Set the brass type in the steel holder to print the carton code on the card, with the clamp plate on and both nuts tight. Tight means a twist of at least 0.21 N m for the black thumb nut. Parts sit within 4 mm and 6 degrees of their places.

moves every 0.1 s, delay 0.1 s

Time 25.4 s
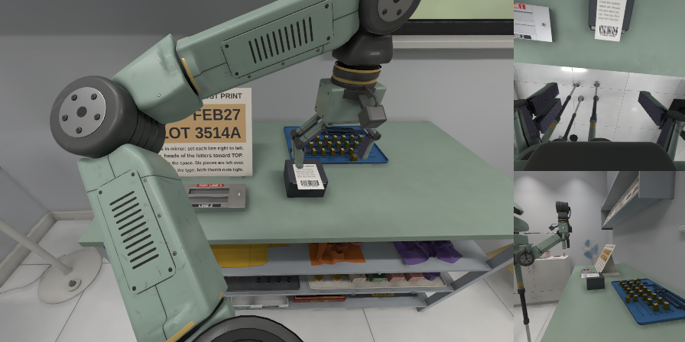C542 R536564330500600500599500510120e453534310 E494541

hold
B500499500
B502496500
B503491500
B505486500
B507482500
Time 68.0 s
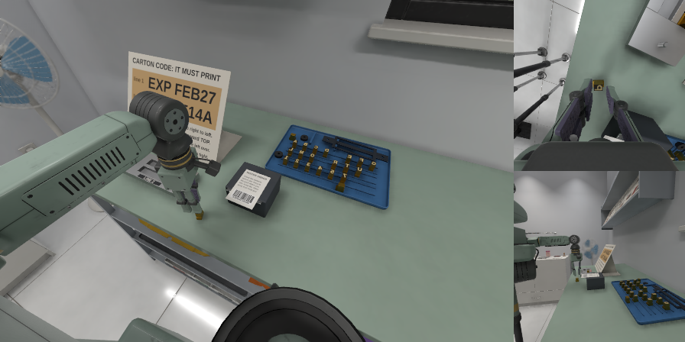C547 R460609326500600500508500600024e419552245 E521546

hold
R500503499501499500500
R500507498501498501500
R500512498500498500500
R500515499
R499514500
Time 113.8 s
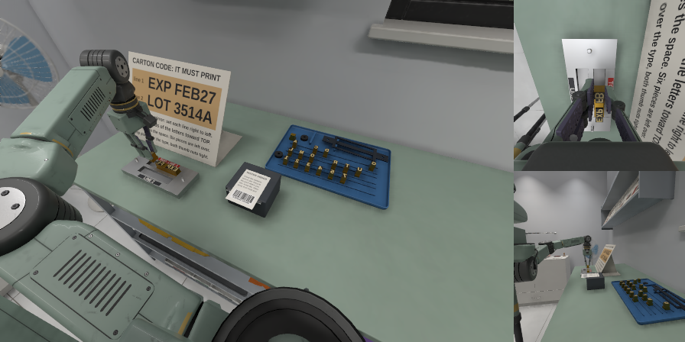C547 R416606371500600500545500590017e425560283 E521546

R501508500
R500511500
R500510500
R501508500
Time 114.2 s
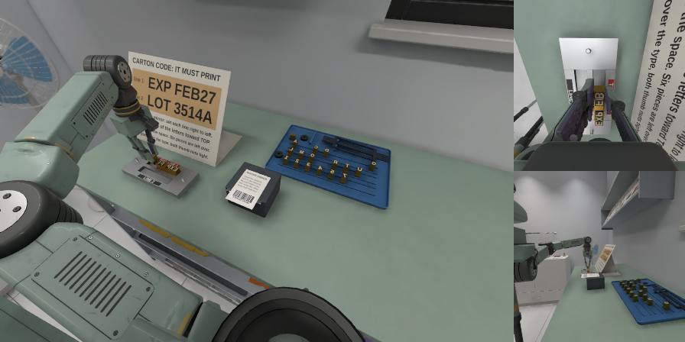C547 R416609371500600500544500590017e425561282 E521546

R501506500
R500504499
R499503499
R499503499
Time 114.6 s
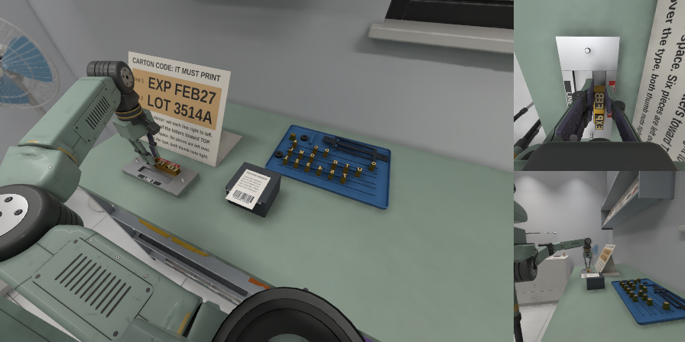C547 R416611371500600500545500590017e424563282 E521546

R500504500
R500505500
R500505500
R502503500
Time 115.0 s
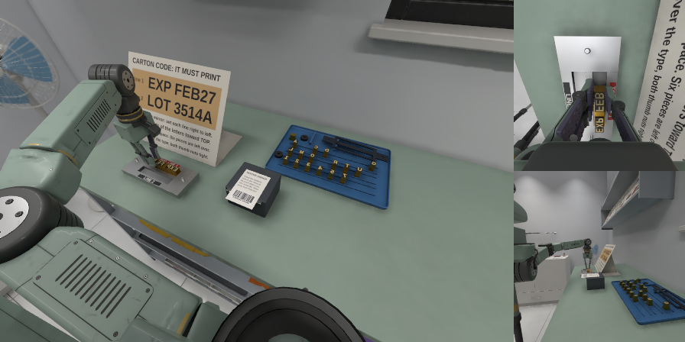C547 R416613371500600500545500590017e424564282 E521546

R503501501
hold
hold
R501501501500500500510
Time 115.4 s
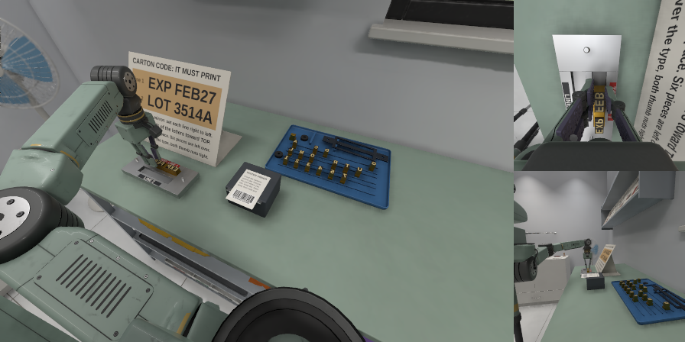C547 R416614371500600500545500590017e424564282 E521546

R501501501500500500506
hold
hold
R500498500
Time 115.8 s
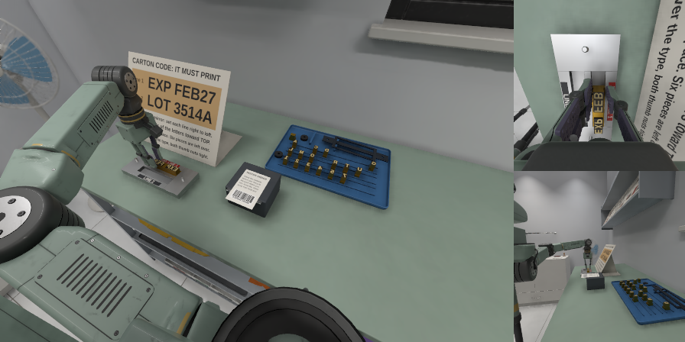C547 R417614371500600500545500589024e424564282 E521546

R500496500
R500488500
R500477500
R505470500
